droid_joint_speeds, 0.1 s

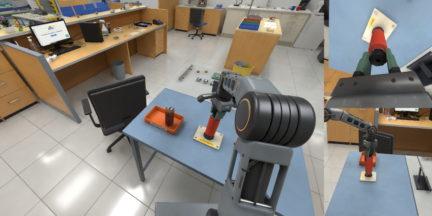R joints 12 23 91 0 65 66, 527 -96 202, 0 1 -100, 98 21 0, 38. Torso joints 479. Base. Camera 23 169 694, 74 1 -67, 2 -100 0

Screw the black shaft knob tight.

[0.00, -0.02, 0.03, -0.01, -0.02, 1.99, 0.70, 0.000, 0.000, 0.000, 0.00]
